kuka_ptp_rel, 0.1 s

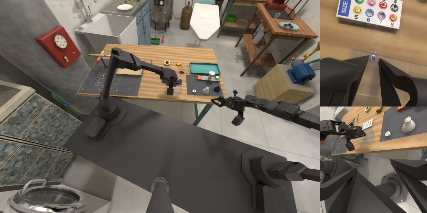R joints 46 -12 133 53 19 149, 301 -147 181, 31 69 -65, 60 -67 -43, 66. L joints 45 32 93 -29 46 -104, 458 166 26, 39 9 -92, 22 -98 -1, 20. Camera -144 25 691, 48 19 -85, 37 -93 0

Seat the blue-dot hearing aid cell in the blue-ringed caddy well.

L: PTP_REL {A1 -0.08, A2 0.39, A3 0.00, A4 0.00, A5 -0.33, A6 -0.01}
